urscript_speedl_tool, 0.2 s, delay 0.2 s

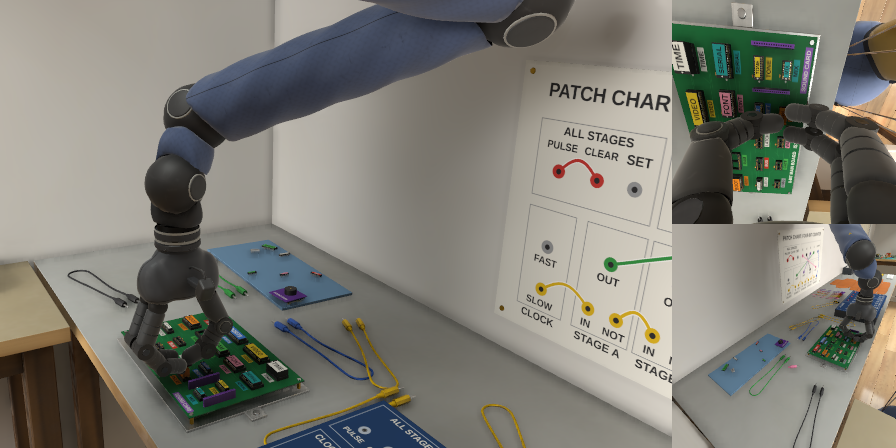R -198 468 805, 0 100 0, -81 0 -59, 0, tips 0 -12 159, 15 10 160, -15 10 160. Camera 507, 1 30 95, 100 -4 0

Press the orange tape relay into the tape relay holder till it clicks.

speedl(in_tool([0.004, 0.003, 0.039, 0.00, 0.00, 0.00]), a=5)
rq_move(255)
set_thumb([0.000, 0.025, -0.010])
set_index([0.000, -0.016, -0.007])
set_middle([0.000, -0.022, -0.008])
